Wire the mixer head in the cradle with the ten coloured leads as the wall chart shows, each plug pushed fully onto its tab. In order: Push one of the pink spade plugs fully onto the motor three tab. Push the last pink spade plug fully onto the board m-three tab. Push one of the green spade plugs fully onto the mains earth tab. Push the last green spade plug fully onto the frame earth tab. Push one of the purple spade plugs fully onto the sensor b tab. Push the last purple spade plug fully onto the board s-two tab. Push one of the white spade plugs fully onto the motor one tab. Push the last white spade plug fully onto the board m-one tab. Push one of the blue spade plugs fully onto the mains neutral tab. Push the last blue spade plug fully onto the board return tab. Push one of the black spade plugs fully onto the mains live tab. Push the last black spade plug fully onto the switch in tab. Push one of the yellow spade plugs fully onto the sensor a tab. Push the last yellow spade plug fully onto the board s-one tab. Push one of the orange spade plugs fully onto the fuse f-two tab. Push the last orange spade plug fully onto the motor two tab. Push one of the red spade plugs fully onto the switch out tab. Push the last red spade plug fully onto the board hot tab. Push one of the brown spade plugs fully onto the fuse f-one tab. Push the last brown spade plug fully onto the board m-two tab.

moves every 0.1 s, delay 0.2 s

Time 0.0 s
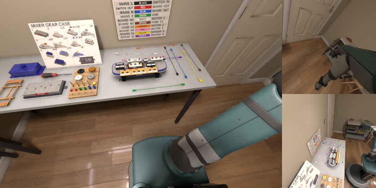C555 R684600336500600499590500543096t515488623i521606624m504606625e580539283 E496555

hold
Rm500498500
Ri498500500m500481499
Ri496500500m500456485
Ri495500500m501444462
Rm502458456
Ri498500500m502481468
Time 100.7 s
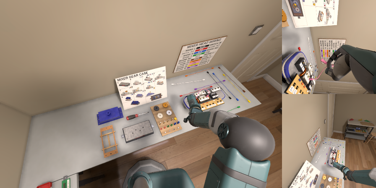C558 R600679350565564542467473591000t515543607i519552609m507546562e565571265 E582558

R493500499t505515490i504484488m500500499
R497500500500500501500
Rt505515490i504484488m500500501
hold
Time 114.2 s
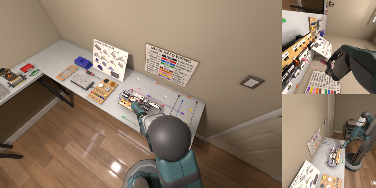C558 R501677345530549582414478546000t515543608i519552610m507546562e519568265 E582558

R486504504515494486500t505517489i504483487
R488508503512496489500t505515490i504484488
R491512502510497492500
R495513501
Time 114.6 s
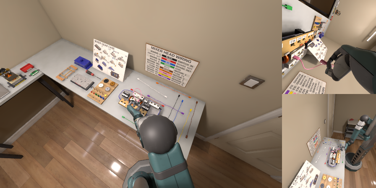C558 R494677347530522593406489533000t515543608i519552610m507546562e514577269 E582558

R498511500502499498500
R499506500
hold
hold
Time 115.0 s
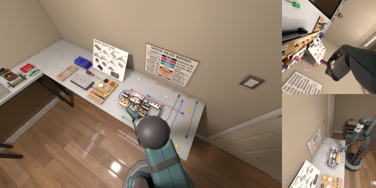C558 R492681348529514595405492530000t515543608i519552610m507546562e512585271 E582558

hold
hold
hold
hold
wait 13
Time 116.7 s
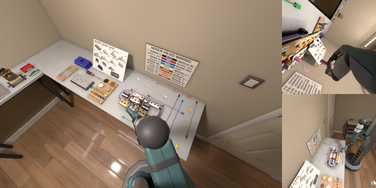C558 R492681348529514595405492530000t515543608i519552610m507546562e512586272 E582558

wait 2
R499499492
R497499483500498500500
R495498473500497500500
R494498466500497500500
R496498460501496500500t505517489i504483487
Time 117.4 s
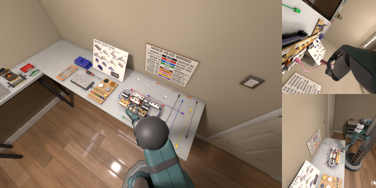C558 R491681343527514595405492529000t515543608i519552610m507546562e511585271 E582558

R499498457501496500500t506519486i505481484
R507498456t506522484i505479482
R512497463t507524481i506477479
R504497492502500502500t508526478i507475476
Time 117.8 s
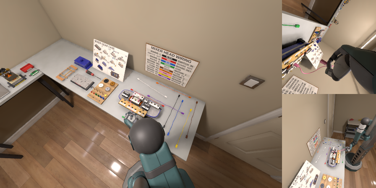C558 R490680326522514596403492524000t515543608i519552610m507546562e507583269 E582558

R492497522503500503500t508528476i507473474
R489498539504501503500t508527477i507474475
R493498541504502503500t507523481i506477479
R500499537503503502500t507525480i506476478
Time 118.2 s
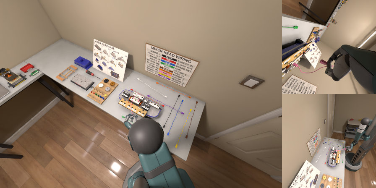C558 R490679326522512597403488523000t515543608i519552610m507546562e507583268 E582558

R505501533502503502500t508527477i507474475
R506504527501503501500t508528476i507473474
R505506521500502501500
R504506515500502500500t508526477i507474475
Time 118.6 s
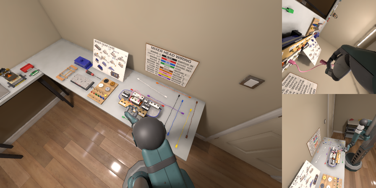C558 R491679342526508596405484527000t515543608i519552610m507546562e510588272 E582558

R503504510t507523481i506477479m500500499
R502503504t506520485i505480483m500500498
Rt505516489i504483487
Rt505515490i504484488m499500500
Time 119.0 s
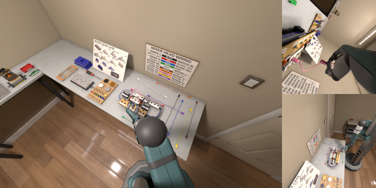C558 R492681347528508596406484529000t515543608i519552610m507546561e511591273 E582558

Rm500500501
Rm500500502
hold
R497496504497500502500
R493492509493500505500
